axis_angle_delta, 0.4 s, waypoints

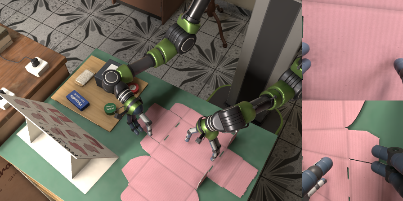R 644 -176 873, 20 58 -79, 6 -81 -58, 50, tips 0 -35 146, 12 32 146, -12 31 147. L 546 33 829, 26 3 -97, 1 -100 -2, 109, tips 0 64 146, 12 -62 146, -12 -63 147. Base. Camera 1061 255 1989, -41 -37 -83, -63 78 -4

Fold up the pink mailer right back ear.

right position: 0.9 -1.4 -2.0; rotation: -0.87 -0.12 -0.48 0.2; gripper: 1.7; thumb: 0.0 1.8 0.0; index: 0.0 -1.7 0.0; middle: 0.0 -1.2 0.0
left position: -0.2 -0.1 -2.5; rotation: -0.80 -0.60 -0.01 0.2; gripper: 11.0; thumb: 0.0 0.0 0.0; index: 0.0 -0.1 0.1; middle: 0.0 0.0 0.0
base: 0.0 0.0 0.0
